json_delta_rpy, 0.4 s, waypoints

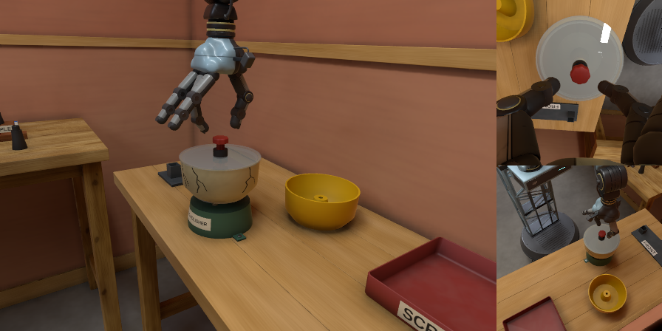R 703 5 251, -1 1 -100, -99 12 1, 59, tips 0 -42 176, 30 125 157, 0 40 178, -30 125 157. Camera 225 -576 420, 66 67 -34, 72 -69 3

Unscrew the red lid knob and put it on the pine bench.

{"arm": {"position": {"x": -0.5, "y": -0.8, "z": -2.1}, "rotation": {"roll": 0.1, "pitch": 0.0, "yaw": -0.1}, "thumb": {"thumb_x": 0.0, "thumb_y": 0.0, "thumb_z": -0.1}, "index": {"index_x": 0.0, "index_y": -0.6, "index_z": 0.4}, "middle": {"middle_x": 0.0, "middle_y": 0.4, "middle_z": 0.1}, "ring": {"ring_x": 0.0, "ring_y": -0.6, "ring_z": 0.4}}}
